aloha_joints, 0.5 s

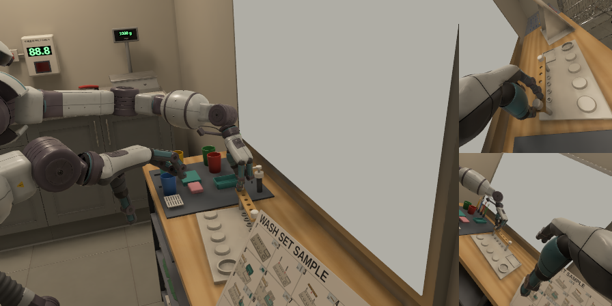R joints 117 102 -83 132 99 -30 -4, 568 -373 349, 39 25 -88, 75 46 47, 119, tips 21 -14 152, 30 130 154, 6 130 155. L joints 104 39 -82 80 98 -54 -32, 848 107 116, 2 -1 -100, -41 91 -1, 3, tips 4 -41 153, 40 -74 155, 9 -55 87. Torso joints 436. Base. Camera 613 -1239 762, 14 92 -36, 98 -17 -5
[1.817, 0.677, -1.431, 1.395, 1.712, -0.942, -0.553, 0.03, 0.004, -0.041, 0.153, 0.040, -0.074, 0.155, 0.009, -0.055, 0.087, 2.040, 1.786, -1.448, 2.300, 1.725, -0.525, -0.075, 1.00, 0.021, -0.014, 0.152, 0.030, 0.130, 0.154, 0.006, 0.130, 0.155, 0.436, 0.000, 0.000, 0.000]

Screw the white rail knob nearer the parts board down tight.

[1.817, 0.677, -1.431, 1.395, 1.712, -0.942, -0.553, 0.00, 0.022, -0.047, 0.150, 0.025, -0.068, 0.152, 0.009, -0.055, 0.087, 2.040, 1.786, -1.448, 2.299, 1.726, -0.525, -0.076, 1.00, 0.021, -0.014, 0.152, 0.030, 0.130, 0.154, 0.006, 0.130, 0.155, 0.436, 0.000, 0.000, 0.000]
